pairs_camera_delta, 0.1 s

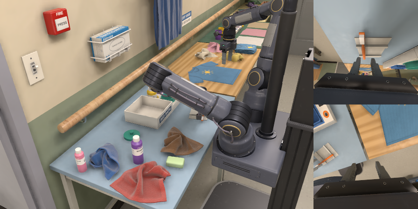R 413 -260 1618, 5 86 50, 67 -40 62, 58. L 248 14 1487, 22 25 94, -95 -17 27, 30. Base. Camera 830, -4 -86 -50

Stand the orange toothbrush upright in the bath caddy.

R: position x=+0 y=+0 z=+0 | L: position x=+5 y=+7 z=-2 rotation rx=-1.3 ry=-1.1 rz=-3.9 grip=-3 | base forward=+0 left=+0 turn_left=+0.0
